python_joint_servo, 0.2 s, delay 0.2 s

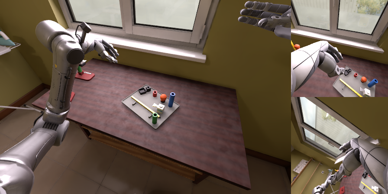R joints 23 68 8 115 -73 35 -105, 536 -238 541, 12 99 8, 99 -12 -2, 104, tips 9 -10 133, 25 112 135, 7 113 135, -11 113 131. L joints 39 29 -2 128 41 -99 70, 643 195 338, 20 -63 -75, -97 -25 -5, 28, tips 15 -28 135, 26 -73 135, 7 -73 135, -11 -43 71. Torso joints 722. Base. Camera 135 7 622, 69 7 -72, 9 -100 0
right.servo_j([0.397, 1.182, 0.147, 2.008, -1.271, 0.615, -1.840])
right.gripper.move(0.104)
right.move_thumb(0.009, -0.010, 0.133)
right.move_index(0.025, 0.112, 0.135)
right.move_middle(0.007, 0.113, 0.135)
right.move_ring(-0.011, 0.113, 0.131)
left.servo_j([0.682, 0.514, -0.037, 2.230, 0.723, -1.733, 1.220])
left.gripper.move(0.028)
left.move_thumb(0.015, -0.028, 0.135)
left.move_index(0.026, -0.073, 0.135)
left.move_middle(0.007, -0.073, 0.135)
left.move_ring(-0.011, -0.043, 0.071)
torso.move(0.722)
base.move(0.000, 0.000, 0.000)

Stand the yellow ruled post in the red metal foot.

right.servo_j([0.396, 1.181, 0.147, 2.008, -1.271, 0.614, -1.841])
left.servo_j([0.653, 0.526, -0.180, 2.136, 0.773, -1.647, 0.982])
left.gripper.move(0.029)
left.move_middle(0.007, -0.073, 0.136)
left.move_ring(-0.011, -0.043, 0.072)
